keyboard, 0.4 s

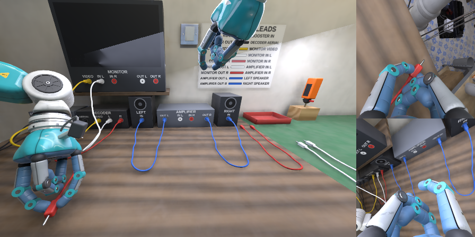R 79 -22 315, -26 76 60, 30 65 -69, 0, tips 0 18 96, 15 0 123, 0 -16 68, -15 0 123. L -215 206 141, 25 80 -55, 33 -60 -73, 0, tips 0 -17 96, 12 0 122, 0 16 68, -8 0 120. Base. Head 0 20. Camera 1061, 0 35 94, 100 0 0

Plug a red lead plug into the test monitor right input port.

L> d26 r62 w20 q21
